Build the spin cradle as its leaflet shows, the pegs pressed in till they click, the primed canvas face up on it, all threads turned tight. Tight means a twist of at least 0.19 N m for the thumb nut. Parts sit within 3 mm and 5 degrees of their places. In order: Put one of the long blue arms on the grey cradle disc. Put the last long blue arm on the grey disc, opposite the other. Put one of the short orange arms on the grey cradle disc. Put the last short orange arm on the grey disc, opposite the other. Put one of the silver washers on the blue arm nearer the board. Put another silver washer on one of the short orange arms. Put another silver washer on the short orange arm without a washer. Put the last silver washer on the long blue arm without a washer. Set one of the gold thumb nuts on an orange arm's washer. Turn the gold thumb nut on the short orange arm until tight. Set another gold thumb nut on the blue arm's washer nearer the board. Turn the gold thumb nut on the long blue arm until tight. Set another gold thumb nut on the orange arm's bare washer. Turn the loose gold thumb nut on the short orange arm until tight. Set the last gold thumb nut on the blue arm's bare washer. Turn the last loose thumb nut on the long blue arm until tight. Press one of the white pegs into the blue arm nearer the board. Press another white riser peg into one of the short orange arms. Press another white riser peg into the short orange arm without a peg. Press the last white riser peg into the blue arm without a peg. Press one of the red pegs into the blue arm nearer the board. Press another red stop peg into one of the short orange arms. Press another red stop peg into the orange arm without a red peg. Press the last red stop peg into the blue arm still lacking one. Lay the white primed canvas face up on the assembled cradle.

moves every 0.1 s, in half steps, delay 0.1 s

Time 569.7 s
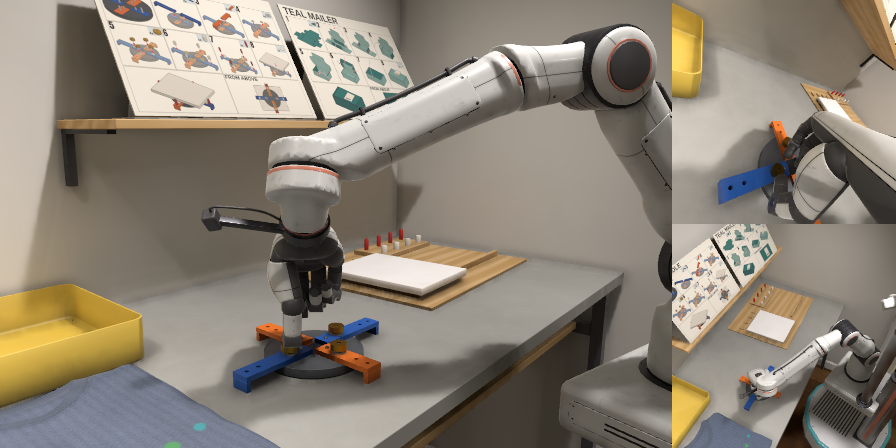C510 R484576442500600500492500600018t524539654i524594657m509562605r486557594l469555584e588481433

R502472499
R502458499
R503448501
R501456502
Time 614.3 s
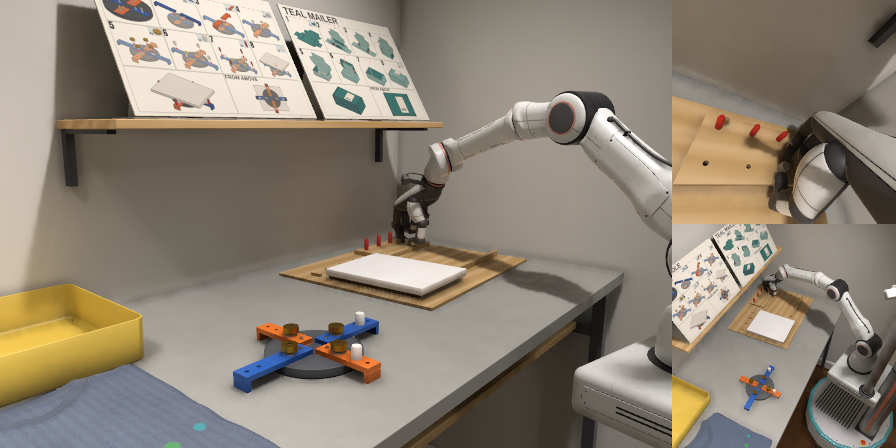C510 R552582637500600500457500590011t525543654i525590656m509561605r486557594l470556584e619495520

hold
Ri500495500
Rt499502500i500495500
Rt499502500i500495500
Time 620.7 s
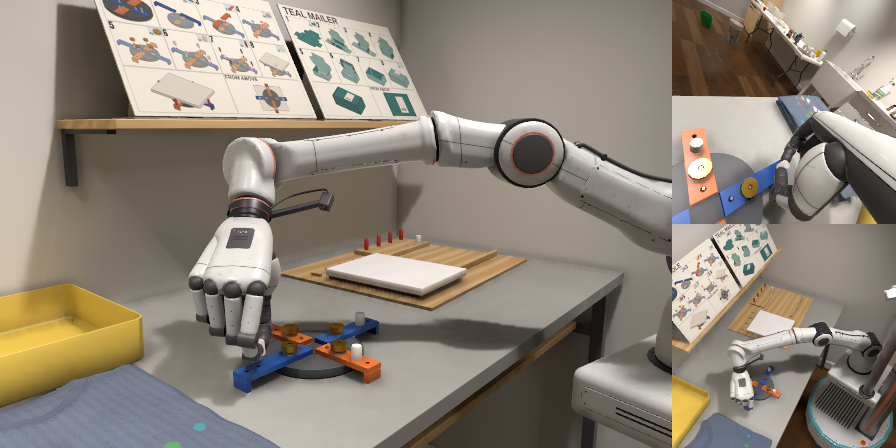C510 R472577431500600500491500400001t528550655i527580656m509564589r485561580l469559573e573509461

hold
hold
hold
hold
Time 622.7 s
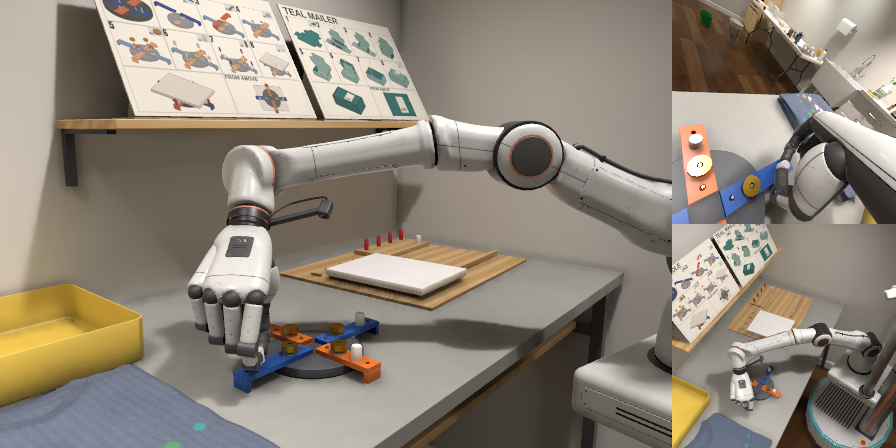C510 R472581430500600500491500400001t526550655i528580655m509564589r485561580l469559573e573510461

R503502501
R503506501
R503510501
R503512501
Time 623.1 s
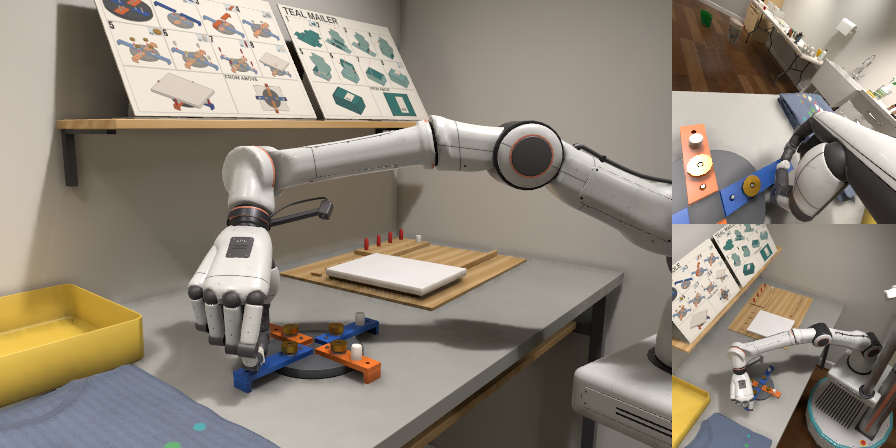C510 R472581430500600500491500400001t526550655i528580655m509564589r485561580l469559573e573510461

hold
hold
hold
R502510499
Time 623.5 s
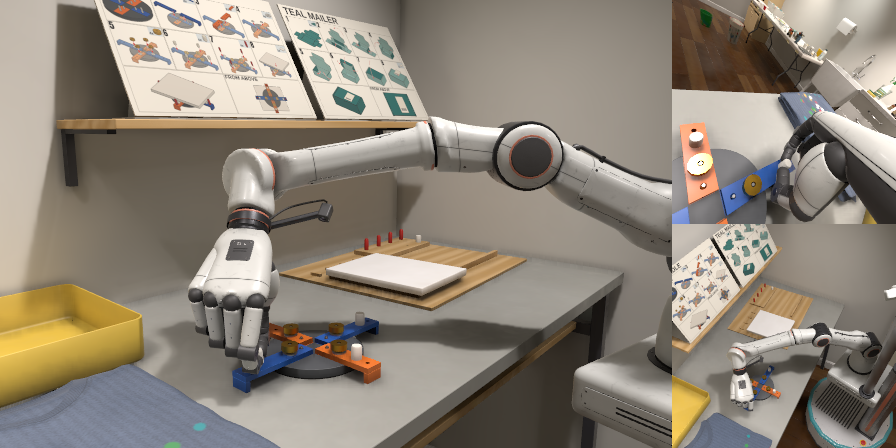C510 R472582431500600500491500400000t525552652i528581656m509564589r485561580l469559573e573510461

R502514499
R504518500
R504520500t504522490i503477487
R503522501
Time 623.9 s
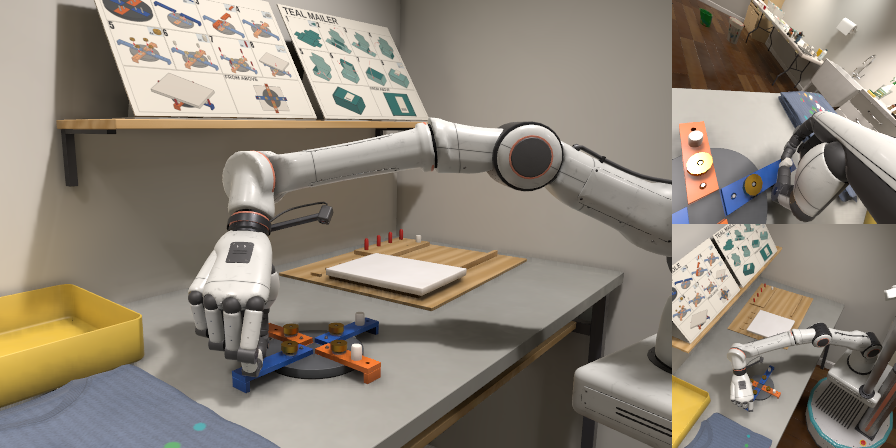C510 R472583430500600500491500400000t525553650i527582656m509564589r485561580l469559573e572510461

R503526501
R503526501t503521492i505476486
hold
hold
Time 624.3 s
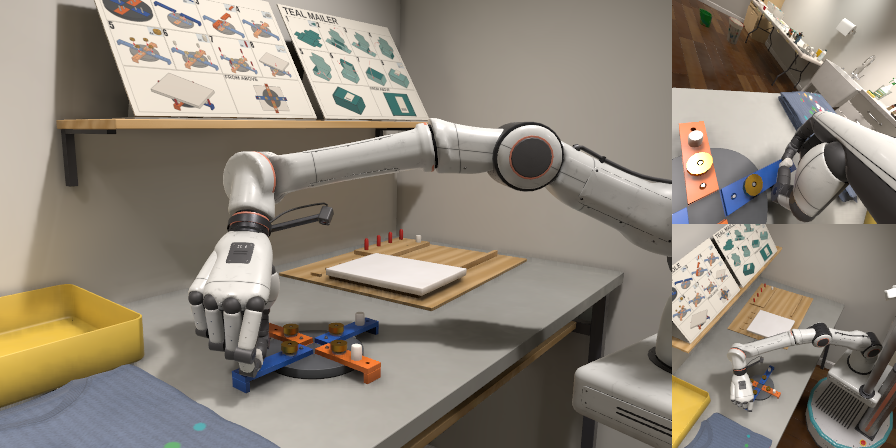C510 R472583430500600499491499400000t525553650i526581655m509564589r485561580l469559573e572510461

R503520501
R503512501
R503506501
R503502501
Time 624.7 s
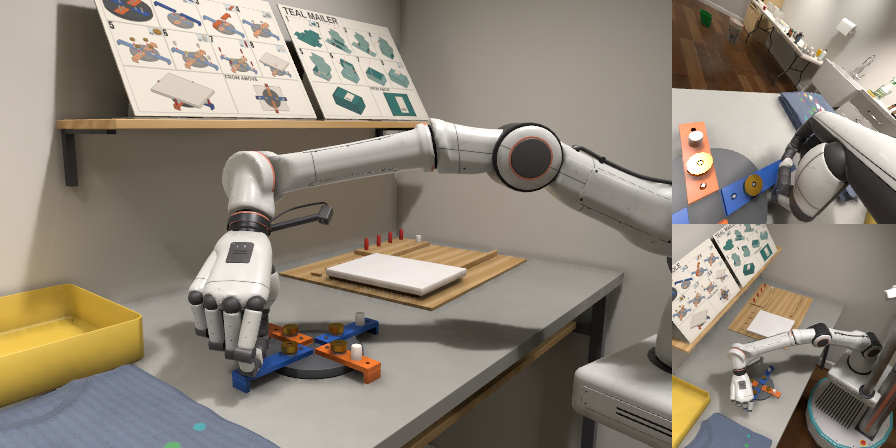C510 R472583430500600500491500400000t525553650i526582656m509564589r485561580l469559573e572510461

R503502501
hold
hold
R503498501
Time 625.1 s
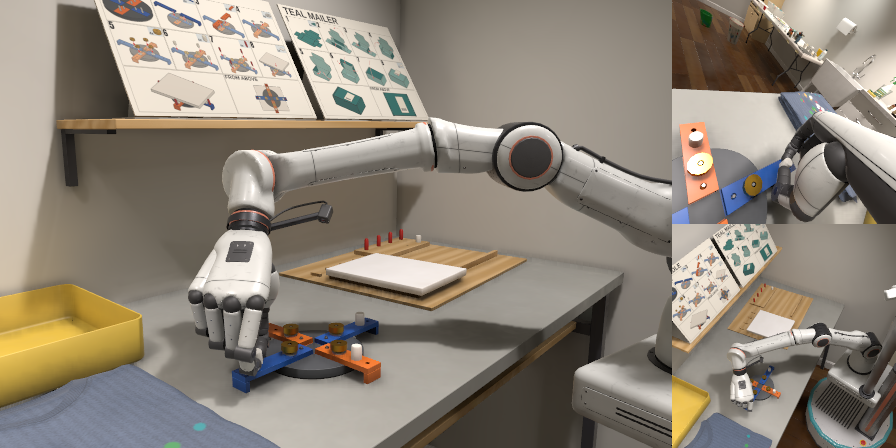C510 R472582430500600500491500400000t525553651i526582657m509564589r485561580l469559573e572510461

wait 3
R503498501
hold
Ri506475483
hold
Rt502514494i504481489
Rt500504499i501494498r501500500l499500500
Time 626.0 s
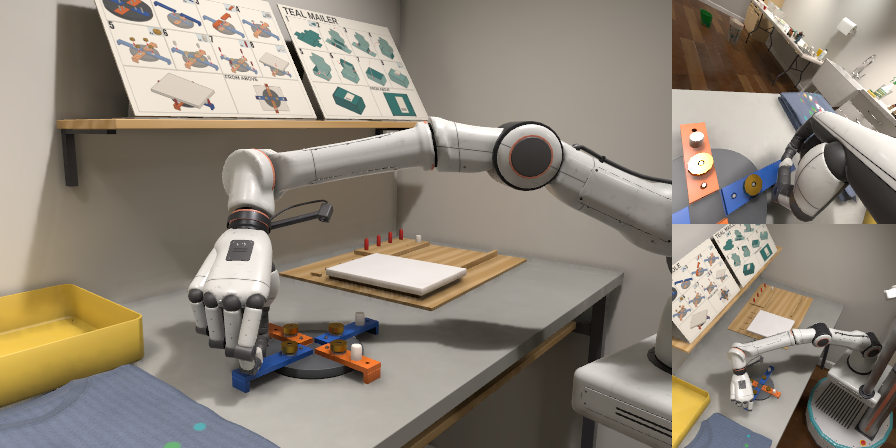C510 R472582431500600500491500400000t525553651i525582657m509564589r485561580l469559573e573510461

Rt500499500i500501500
Rt500499500
R502500499t500498500i500501499
Rt500498500i499501499r499500500l501500500
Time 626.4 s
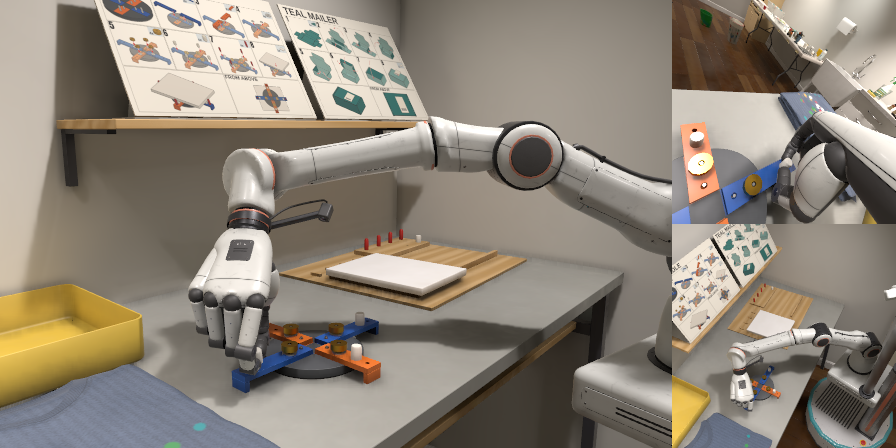C510 R472582431500600500491500400002t525551651i525584658m509564589r486561580l468559573e573510461

Rt500498500
Ri500501500
Rt500498500i499502500
R502500499t500494502i499507499m500498507r500499502l502497504
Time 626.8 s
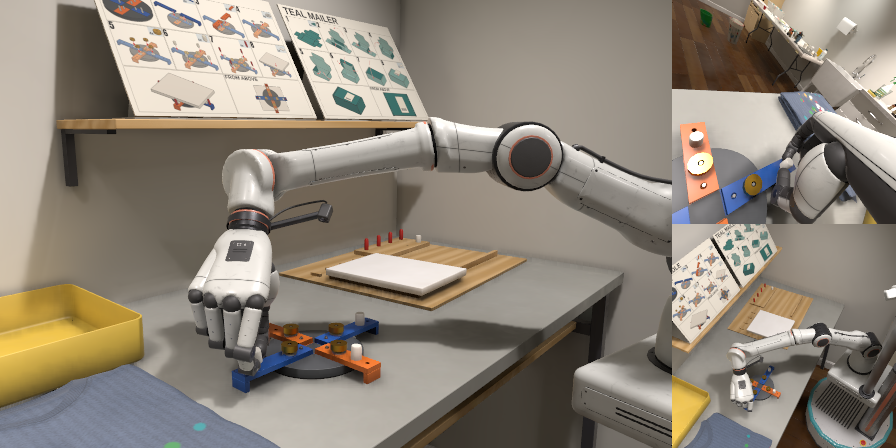C510 R472582431500600500491500400004t524549651i525585657m509564589r486561580l468559573e573510461

R502498499t500494503i499508499m500499508r500497509l501499504
R504484500t500496503m500500508r500497509l501498508
R504468500i500501500m500500509r500499503l500499505
R503460501i500498500r500499504l500500502
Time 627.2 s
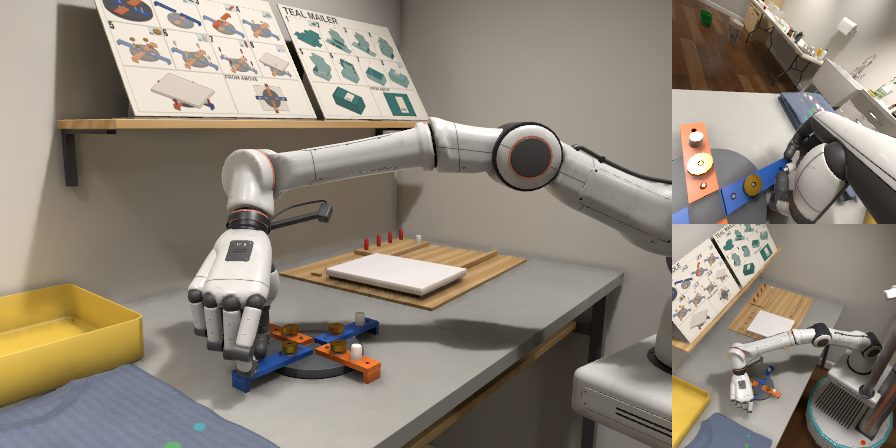C510 R472581431500600500491500400014t524543654i524593656m509563597r486558587l469557578e573510461

R502466499i500497500m499499505r500500503l501500502
R502478499r500500503
Ri500499500r500500503l501500502
Rl500500502
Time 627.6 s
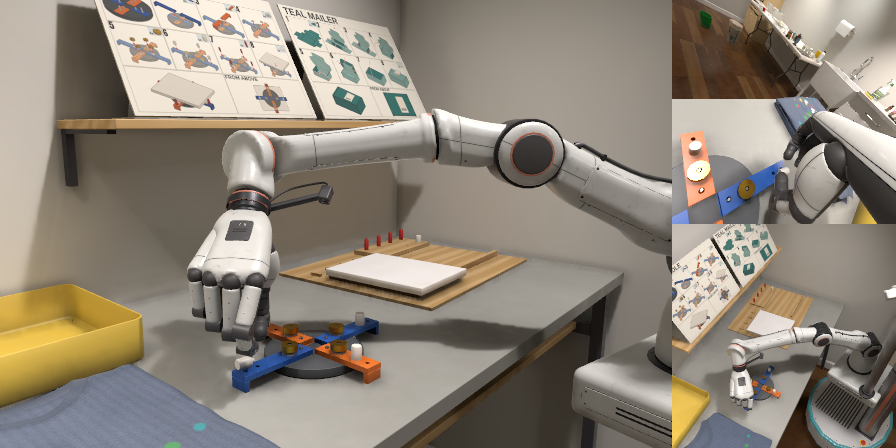C510 R472574431500600500491500400012t524543654i524591656m509561604r486557591l470556582e573509461

Rm500501501r500500502
R504496500l500499502
R503486501l501499501
R498478501500504500500
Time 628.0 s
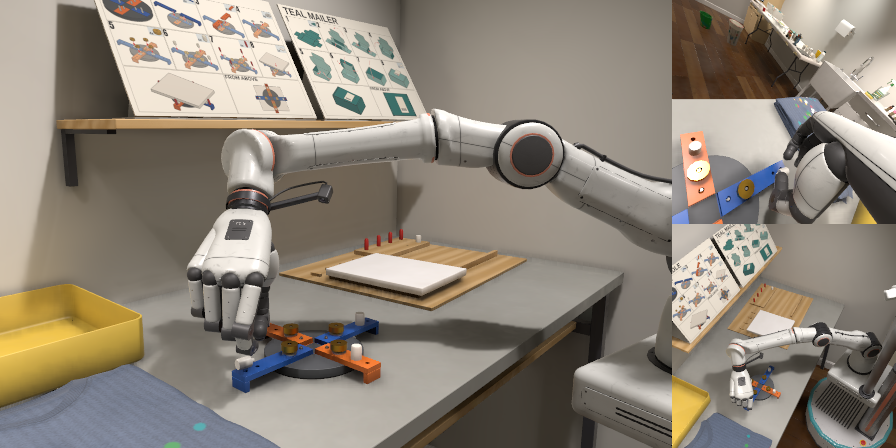C510 R472574431500600500491500400012t524543654i524591657m509562605r486557594l469556584e573509461

R487484504500518500500
R479498508500528500500
R483512506501522502500
R492518502499510503500
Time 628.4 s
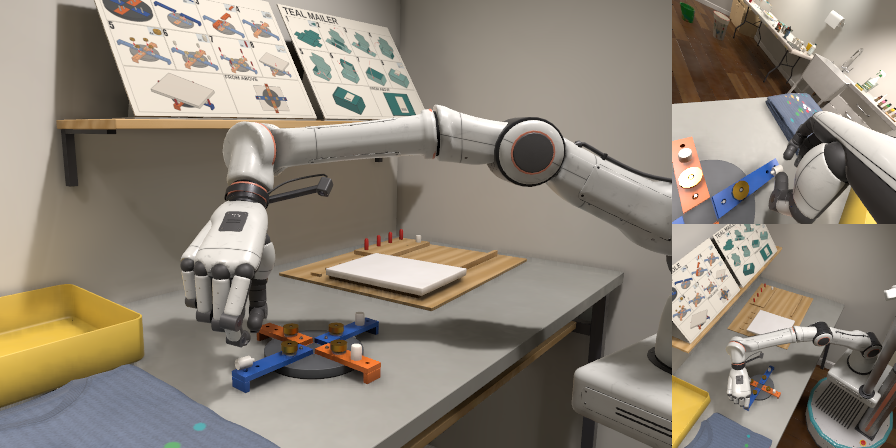C510 R468572432501600500478500403012t524543654i524591657m509562605r486557594l470555584e574507461

R500512500499504503500
hold
hold
R502498499
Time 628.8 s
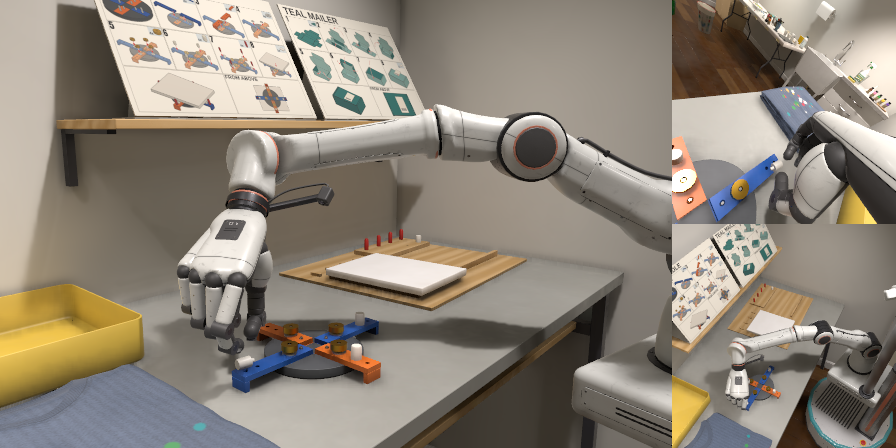C510 R468575432500600500475500403012t524543654i524591657m509562605r486557594l470555584e574506461

hold
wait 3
R502484499500502500500
R502470499500506500500
R504466500502522504500
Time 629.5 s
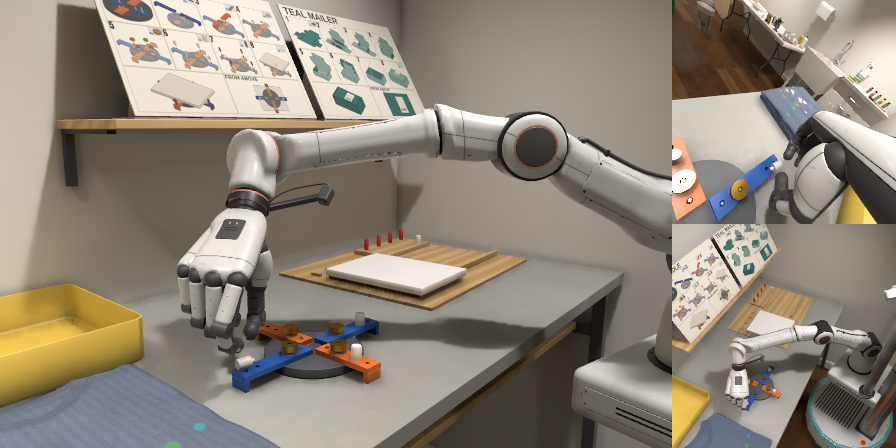C510 R468574432500600500474500403012t524543654i524591657m509562605r486557594l470555584e575506461

R506472499503540505500
R508480498503550505500
R508490498503552507500
R507496497505552506500
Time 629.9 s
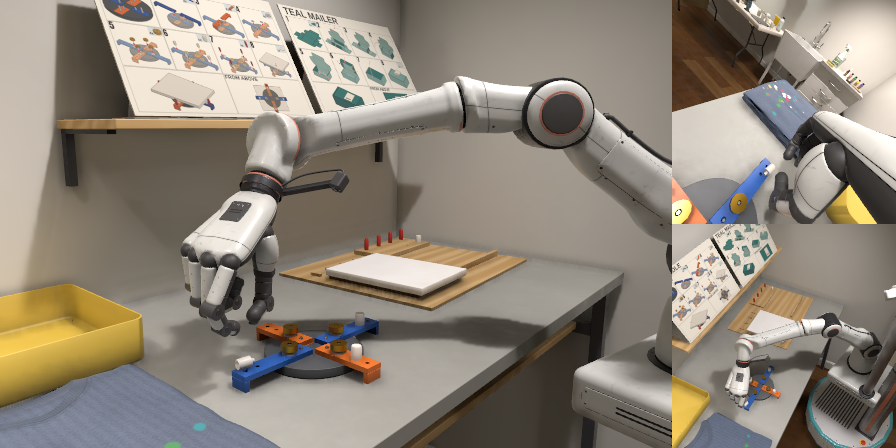C510 R468568432498600501450500413012t524543654i524591657m509562605r486557594l470555584e584492460

R507494497505554506500
R505496497507552505500
R505496497507550505500
R505496497507546505500
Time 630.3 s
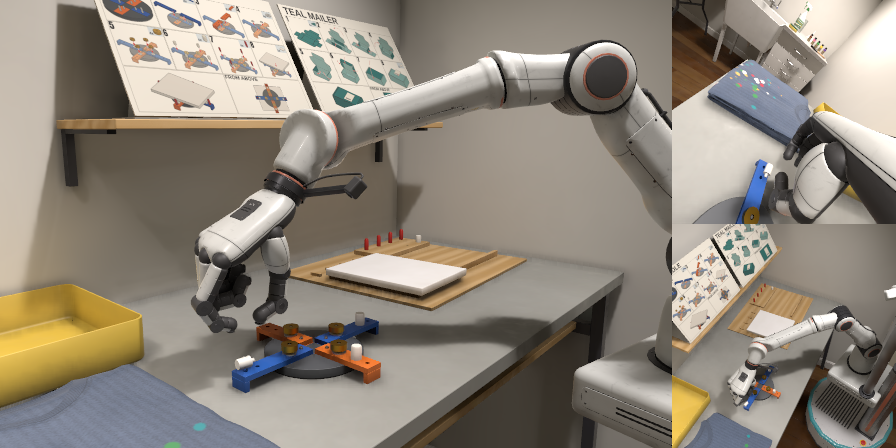C510 R469568432497600506417501444012t524543654i524591657m509562605r486557594l470555584e597480455

R505494496509544505500
R503496496508542503500
R503498496508542503500
R503496496508544503500
